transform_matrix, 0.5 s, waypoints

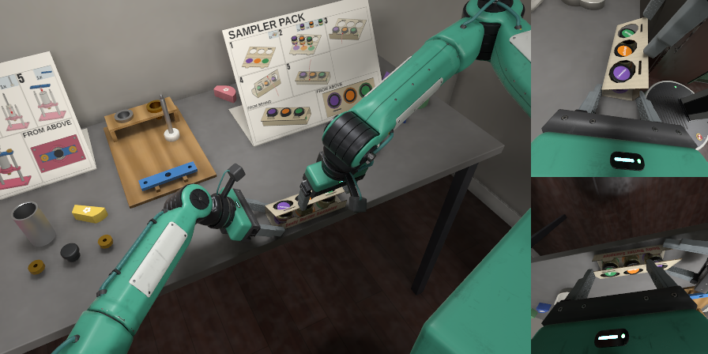R 489 -113 74, 29 -8 -95, 29 96 0, 97. L 557 -16 16, -22 -76 -61, -96 29 -1, 63. Camera 109 334 716, 56 -43 -71, -65 -76 -5
right matrix: -0.915 0.286 0.285 0.489 0.274 0.958 -0.083 -0.113 -0.297 0.002 -0.955 0.074; gripper: 0.097
left matrix: -0.182 -0.958 -0.222 0.557 -0.586 0.287 -0.758 -0.016 0.790 -0.008 -0.613 0.016; gripper: 0.063

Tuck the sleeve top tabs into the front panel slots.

right matrix: -0.908 0.285 0.306 0.487 0.270 0.958 -0.093 -0.112 -0.319 -0.002 -0.948 0.071
left matrix: -0.186 -0.955 -0.229 0.557 -0.584 0.295 -0.756 -0.016 0.790 -0.007 -0.613 0.016; gripper: 0.060
